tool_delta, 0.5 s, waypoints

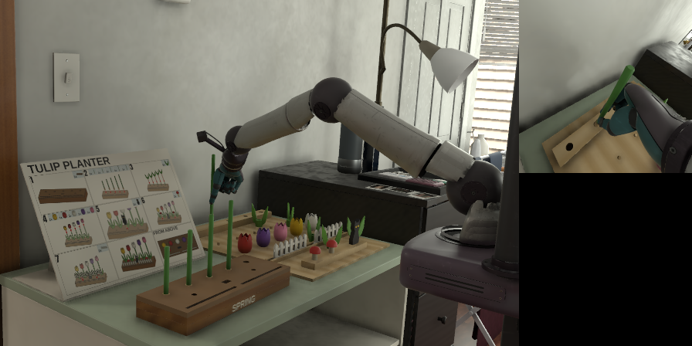R -114 387 1724, -35 94 5, 13 0 99, 0, tips 15 36 124, 17 55 126, 7 45 63, -10 41 57, -22 41 51. Base. Camera 495, 1 17 98, 100 -5 0

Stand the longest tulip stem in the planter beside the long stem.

R463403455501500498500t503515495i502484494m500500500r500502499l500501499 B500500500
